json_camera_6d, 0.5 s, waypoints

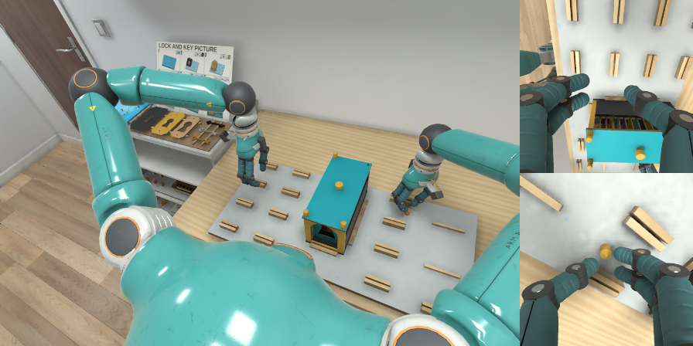R 427 87 865, 8 71 70, -98 20 -9, 16, tips 0 -17 146, 12 16 147, -12 16 146. L -6 2 813, 17 69 71, 47 -69 56, 36, tips 0 28 145, 12 -26 146, -12 -26 147. Base. Camera 798, -16 -69 -71
{"right": {"position": [0.427, 0.087, 0.865], "rotation": [0.201, 0.680, -0.705, -0.977, 0.196, -0.089], "gripper": 0.016, "thumb": [0.000, -0.017, 0.146], "index": [0.012, 0.016, 0.147], "middle": [-0.012, 0.016, 0.146]}, "left": {"position": [-0.006, 0.002, 0.813], "rotation": [-0.869, -0.237, 0.434, 0.466, -0.685, 0.559], "gripper": 0.036, "thumb": [0.000, 0.028, 0.145], "index": [0.012, -0.026, 0.146], "middle": [-0.012, -0.026, 0.147]}, "base": [0.000, 0.000, 0.000]}

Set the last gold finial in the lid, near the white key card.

{"right": {"position": [0.431, 0.103, 0.882], "rotation": [0.201, 0.681, -0.704, -0.976, 0.197, -0.088], "gripper": 0.016, "thumb": [0.000, -0.017, 0.146], "index": [0.012, 0.016, 0.146], "middle": [-0.012, 0.015, 0.147]}, "left": {"position": [-0.006, 0.002, 0.813], "rotation": [-0.869, -0.236, 0.434, 0.465, -0.687, 0.559], "gripper": 0.036, "thumb": [0.000, 0.028, 0.145], "index": [0.012, -0.026, 0.146], "middle": [-0.012, -0.026, 0.147]}, "base": [0.000, 0.000, 0.000]}
